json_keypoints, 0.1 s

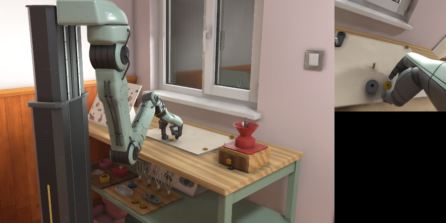R 209 520 36, -11 23 -97, 90 43 0, 24, tips 20 26 148, 20 86 150, 8 52 90, -13 48 79. Base. Camera 514 -1148 573, -19 95 -23, 98 19 0
{"arm": {"points": [221.9, 492.7, 152.4, 188.7, 510.8, 36.5, 228.4, 529.6, 36.4], "thumb": [19.7, 26.0, 148.3], "index": [19.9, 86.0, 149.8], "middle": [8.0, 52.2, 89.8], "ring": [-13.3, 48.4, 79.4]}, "base": [0.0, 0.0, 0.000]}

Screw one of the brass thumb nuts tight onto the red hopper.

{"arm": {"points": [220.8, 493.1, 145.6, 189.7, 512.7, 29.6, 225.4, 529.5, 29.6], "thumb": [19.7, 29.0, 148.2], "index": [20.0, 81.9, 149.8], "middle": [7.9, 52.4, 90.4], "ring": [-13.3, 48.4, 79.3]}}
